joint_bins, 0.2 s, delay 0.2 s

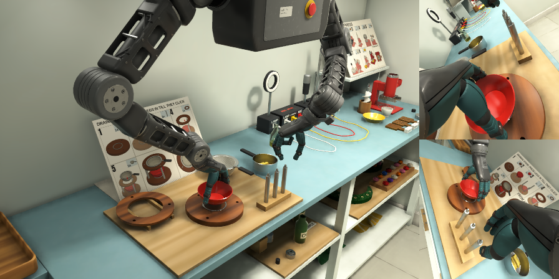R joints 8 52 -124 123 -58 -70 90, -35 -118 954, 0 1 -100, 77 64 0, 32, tips 15 23 125, 24 70 125, 7 70 125, -10 40 66. L joints -1 54 -86 110 -17 -20 27, 69 116 861, 0 0 -100, -25 97 0, 96, tips 16 16 122, 22 -109 122, 4 -103 125, -13 -101 121. Torso joints 699. Base. Camera -708 892 1538, 66 -63 -41, -69 -73 2

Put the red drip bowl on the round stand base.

128 128 128 128 128 128 128 84 128 128 128 128 128 128 128 128 128 128 128 128 130 124 126 123 131 126 126 242 128 128 128 127 129 128 128 128 128 128 128 128 128 128 128 128
